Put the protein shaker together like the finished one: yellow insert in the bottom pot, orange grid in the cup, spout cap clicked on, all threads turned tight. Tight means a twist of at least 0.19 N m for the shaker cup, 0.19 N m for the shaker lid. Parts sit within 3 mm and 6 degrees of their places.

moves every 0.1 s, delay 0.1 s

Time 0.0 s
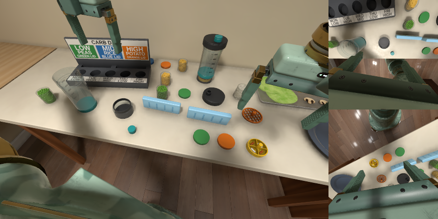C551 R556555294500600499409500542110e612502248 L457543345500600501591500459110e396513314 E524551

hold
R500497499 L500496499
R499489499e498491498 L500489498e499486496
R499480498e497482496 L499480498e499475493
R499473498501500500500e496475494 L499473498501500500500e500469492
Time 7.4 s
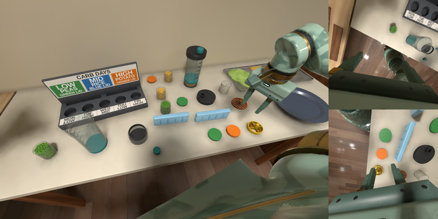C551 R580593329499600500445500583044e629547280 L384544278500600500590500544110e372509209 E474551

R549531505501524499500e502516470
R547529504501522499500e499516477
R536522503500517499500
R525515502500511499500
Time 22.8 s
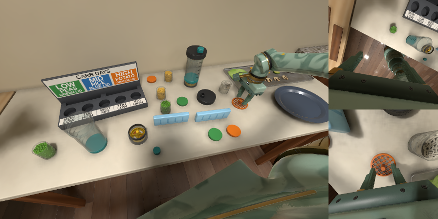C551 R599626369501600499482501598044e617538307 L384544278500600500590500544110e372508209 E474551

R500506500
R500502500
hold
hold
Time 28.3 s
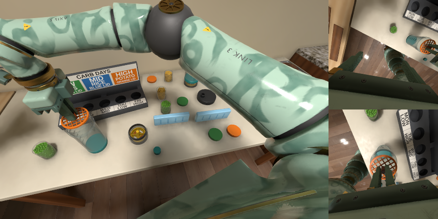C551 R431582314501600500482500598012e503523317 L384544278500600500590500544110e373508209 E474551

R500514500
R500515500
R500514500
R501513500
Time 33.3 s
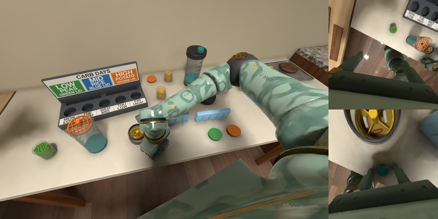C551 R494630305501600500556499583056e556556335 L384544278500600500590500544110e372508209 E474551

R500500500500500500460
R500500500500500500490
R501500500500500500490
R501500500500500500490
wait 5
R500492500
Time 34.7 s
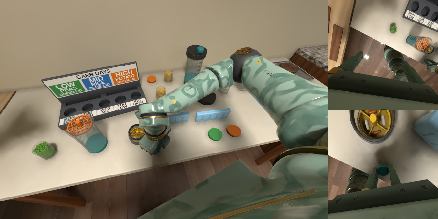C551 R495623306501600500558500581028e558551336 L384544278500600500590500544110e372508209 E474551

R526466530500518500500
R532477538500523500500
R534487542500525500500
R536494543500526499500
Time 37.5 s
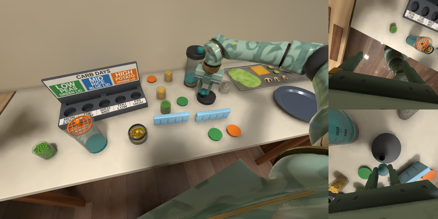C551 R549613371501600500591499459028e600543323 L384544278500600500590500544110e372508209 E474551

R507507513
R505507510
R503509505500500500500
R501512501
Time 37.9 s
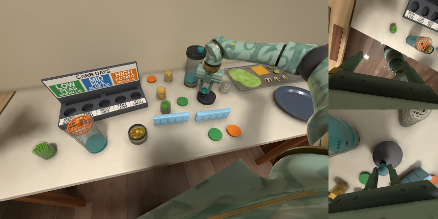C551 R551616376501600500591499459028e598544324 L384544278500600500590500544110e372508209 E474551

R500513500e498501501
R500512499
R500509500
R500508499
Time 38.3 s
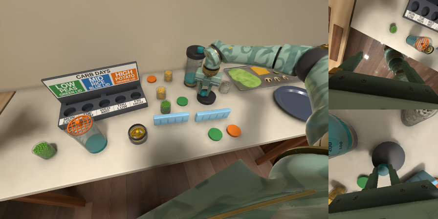C551 R551621377501600499591499459028e597545325 L384543278500600500590500544110e372508209 E474551

R500504500
hold
hold
hold
R500502500
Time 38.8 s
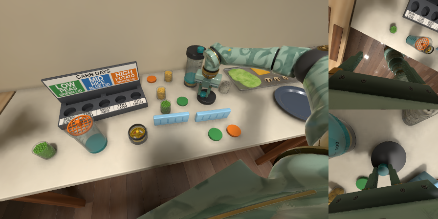C551 R551623377501600500591499459028e596546325 L384543278500600500590500544110e372508209 E474551

R500505500
R500506499
R500509499
R501512499
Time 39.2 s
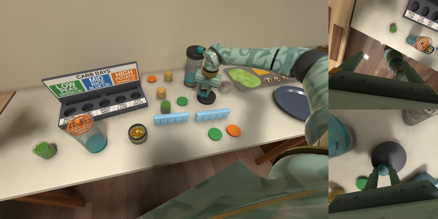C551 R551623377501600500591499458028e596546326 L384543278500600500590500544110e372508209 E474551

R500513499
hold
hold
hold
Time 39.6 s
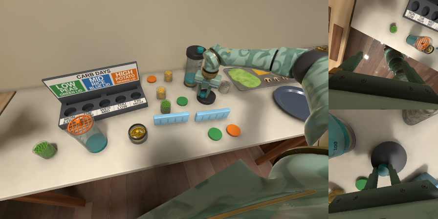C551 R551624377501600500591499459029e596547326 L384544278500600501590500544110e372509210 E474551

hold
R501505499
R501500499499500500520
R500499499
hold
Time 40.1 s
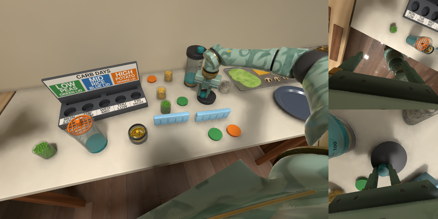C551 R552624377501600500591499459028e596546325 L384543278500600500590500544110e372508209 E474551

hold
R500498500 L501500500
R500493500 L505504503500499500500
R500484500 L510508508500497500500
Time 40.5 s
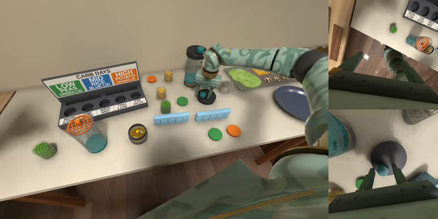C551 R551623376501600500591499459048e596546325 L384543278500600500590500544110e372508209 E474551

R501472500 L519515514500494500500
R501465500 L528522520500491500500
R501469500 L533526524500489500500
R500478500 L534527526500489500500
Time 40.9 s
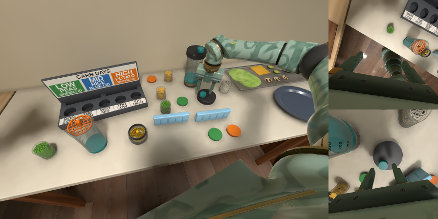C551 R551613377501600500591499458048e598542325 L391550284499600500586500551110e373508215 E474551

R500489500 L535528526500489500500
L535528526501489500500
L535528527501489499500
L535528527501489499500
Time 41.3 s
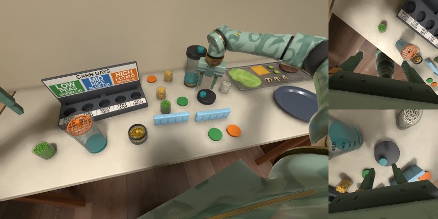C551 R551608377501600500591499459048e599540324 L405561295499600499577501564110e376507229 E474551

L535528526500489500500
L535527526500489500500
R500499499 L533526526501489500500
L531525524501490500500
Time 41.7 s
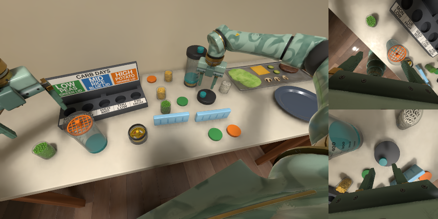C551 R551608377501600499591499459048e599540324 L420573306499600499566501575110e383509245 E474551

L523519517501492500500
L515512511501495499500
L507505505
hold
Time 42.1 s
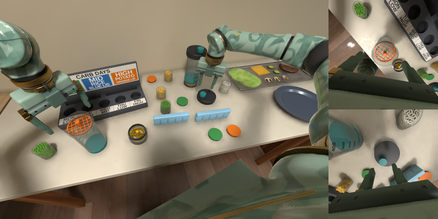C551 R551608376501600499591499459048e599540324 L430581313500600499557501582110e389511255 E474551

hold
hold
L500505501
L499511501501500501500
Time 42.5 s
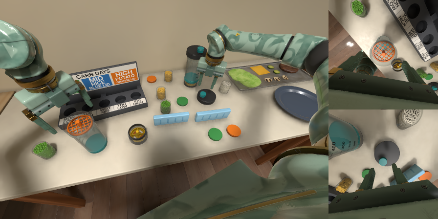C551 R551608376501600499591499459048e599540324 L431582314500600500556500583110e389512256 E474551

L499521501
L500527500
L500525499
L500519499
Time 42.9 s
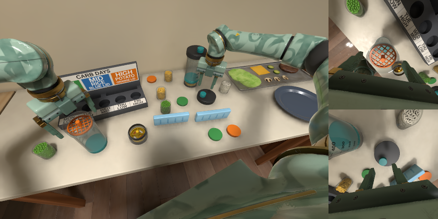C551 R551608376501600499591499459048e599540324 L430591315499600500556500583110e389516258 E474551

L500512499
L500507499
hold
L500500500
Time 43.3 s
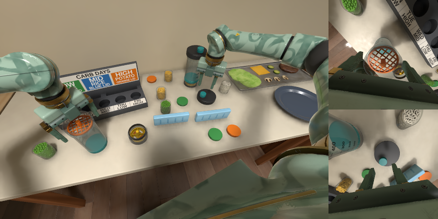C551 R551608376501600499591499459048e599540324 L430596314499600501556500583110e389520258 E474551

L500499500500500500460
L500499500500500500460
L500500499500500500460
L500500499500500500490
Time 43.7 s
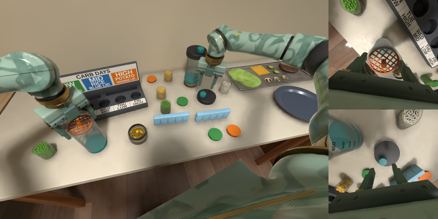C551 R551608376501600499591499459048e599540324 L430596315499600501556500583087e389520259 E474551

L500500499500500500490
L500500500500500500490
hold
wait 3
L500493499
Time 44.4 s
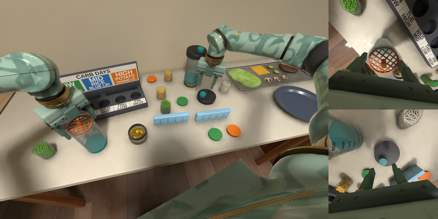C551 R551608376501600499591499459048e599540324 L430596315499600501556500583087e389520259 E474551

L501485499500499500500
L505473500500498500500
L511464499500497500500
L522462498500494500500
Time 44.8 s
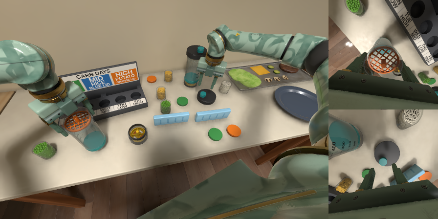C551 R551608376501600499591499459048e599540324 L432588315500600501555500584087e389516258 E474551

L533469498500490500500
L543481497500487500500
L547492496500486500500
L546499496500486500500
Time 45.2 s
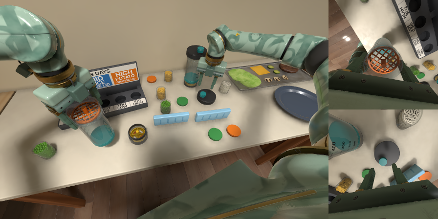C551 R551608376501600499591499459048e599540324 L446577313499600501541500591087e397506261 E474551

L543501497500487499500
L532502497500490499500
L520501498500494500500
L509500499500497500500
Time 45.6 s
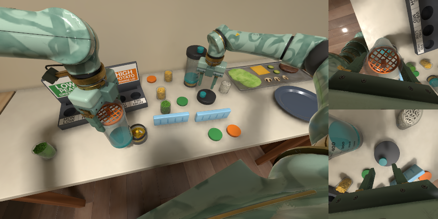C551 R551608376501600499591499459048e599540324 L462578312499600501526500597087e408501267 E474551

hold
hold
L500499499
hold
hold
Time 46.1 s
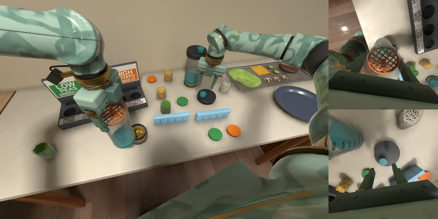C551 R551608376501600499591499459048e599540324 L463578312500600500524500597087e410501268 E474551

hold
L500499499
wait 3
L506501507
L513503515
L518504522
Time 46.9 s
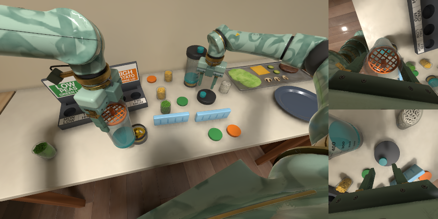C551 R551607376501600499591499459048e599540324 L464578313500600500524500597087e412501269 E474551

L519503523
L515503518
L510504512
L505508506
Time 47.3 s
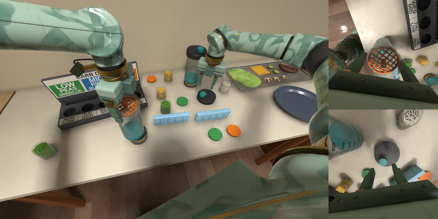C551 R551608376501600499591499459048e599540324 L471580322499600500524500597087e420505274 E474551

L502511502
L500511500
L500509499
L500507499
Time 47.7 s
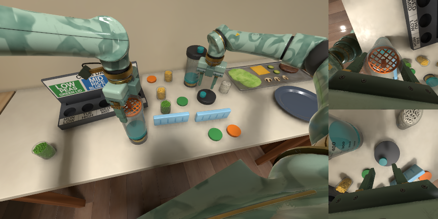C551 R551608376501600499591499459048e599540324 L473584323500600500524500597087e422508276 E474551

L500505499
L500503499
hold
R500500500
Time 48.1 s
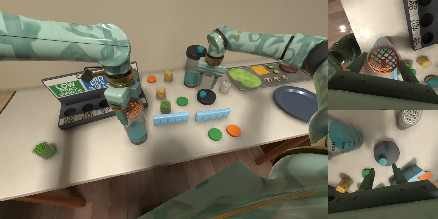C551 R551608376501600499591499459048e599540324 L473586324499600501524499597087e422509277 E474551

hold
L500502500499502500500
L500504500500513500500
L500507499500527499500
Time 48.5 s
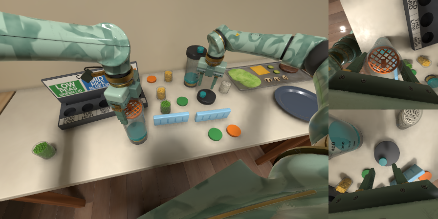C551 R551608377501600499591499459048e599540324 L473586324499600501527500596087e422509277 E474551

L500509499500540499500
L500509500499549500500
L500510500499554500500
L500510500499555500500
